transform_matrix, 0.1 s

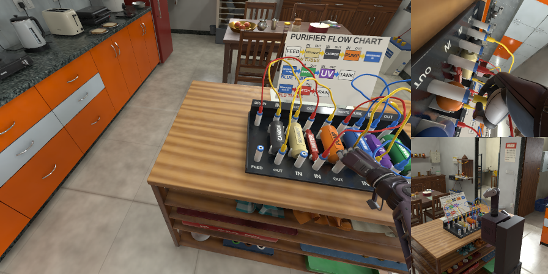R 622 -394 103, 90 -25 -36, 34 92 20, 2, tips 11 29 90, 16 49 92, 5 38 53, -9 36 47, -18 35 43. Base. Head 10 46. Camera 131 12 607, 69 13 -72, 18 -98 0
matrix: -0.279 0.339 0.898 0.622 0.304 0.919 -0.253 -0.394 -0.911 0.203 -0.359 0.103; gripper: 0.002; thumb: 0.011 0.029 0.090; index: 0.016 0.049 0.092; middle: 0.005 0.038 0.053; ring: -0.009 0.036 0.047; little: -0.018 0.035 0.043
base: 0.000 0.000 0.000
head: 0.179 0.798

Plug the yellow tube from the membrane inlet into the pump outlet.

matrix: -0.282 0.340 0.897 0.621 0.304 0.919 -0.252 -0.394 -0.910 0.202 -0.362 0.099; gripper: 0.000; thumb: 0.017 0.049 0.078; index: 0.019 0.028 0.077; ring: -0.009 0.035 0.047; little: -0.017 0.035 0.042
